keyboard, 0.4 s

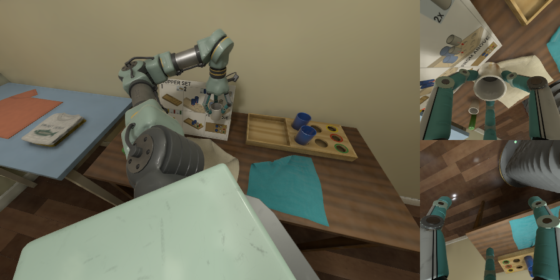R 425 320 -128, 0 100 0, -42 0 91, 142, tips 0 -82 147, 71 41 147, -71 41 147. L 26 390 512, 0 100 0, 89 1 -46, 48, tips 0 31 146, 28 -16 146, -29 -16 146. Base. Head 65 50. Camera 597, 0 76 64, 100 1 0

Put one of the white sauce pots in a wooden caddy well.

R> a5 r2 w2 L> a4 f1 w2 x15 B 12 -9 -0.2
